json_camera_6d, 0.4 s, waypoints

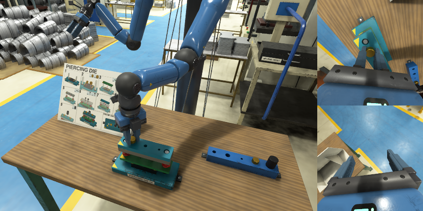R -514 -434 1114, -59 80 4, -60 -47 65, 94. L -96 121 684, -3 82 57, 84 -29 45, 24. Base. Camera 650, 3 -82 -57
{"right": {"position": [-0.514, -0.434, 1.114], "rotation": [-0.539, -0.364, -0.760, -0.597, -0.471, 0.649], "gripper": 0.094}, "left": {"position": [-0.096, 0.121, 0.684], "rotation": [-0.535, -0.495, 0.685, 0.844, -0.288, 0.452], "gripper": 0.024}, "base": [0.000, 0.000, 0.000]}

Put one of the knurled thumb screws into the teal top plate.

{"right": {"position": [-0.515, -0.433, 1.114], "rotation": [-0.539, -0.363, -0.760, -0.597, -0.472, 0.649], "gripper": 0.094}, "left": {"position": [-0.097, 0.123, 0.686], "rotation": [0.386, -0.523, 0.760, 0.922, 0.235, -0.307], "gripper": 0.000}, "base": [0.000, 0.000, 0.000]}
